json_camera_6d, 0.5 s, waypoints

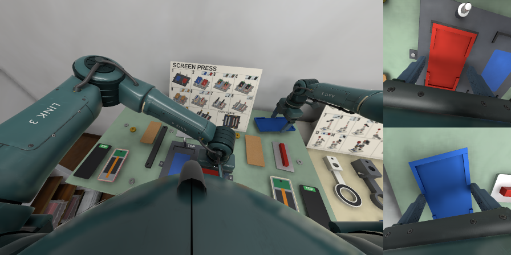R 447 -24 660, 0 64 77, 3 77 -64, 92. L 76 167 480, 0 64 77, -98 -15 13, 85. Base. Head 0 50. Camera 529, 0 -64 -77
{"right": {"position": [0.447, -0.024, 0.660], "rotation": [0.999, -0.030, 0.019, 0.035, 0.766, -0.642], "gripper": 0.092}, "left": {"position": [0.076, 0.167, 0.480], "rotation": [-0.201, 0.755, -0.624, -0.980, -0.155, 0.129], "gripper": 0.085}, "base": [0.000, 0.000, 0.000], "head": [0.000, 0.874]}

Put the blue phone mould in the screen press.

{"right": {"position": [0.439, -0.025, 0.629], "rotation": [0.995, -0.078, 0.061, 0.099, 0.764, -0.637], "gripper": 0.088}, "left": {"position": [0.075, 0.162, 0.474], "rotation": [-0.202, 0.755, -0.624, -0.979, -0.156, 0.128], "gripper": 0.073}, "base": [0.000, 0.000, 0.000], "head": [-0.002, 0.872]}
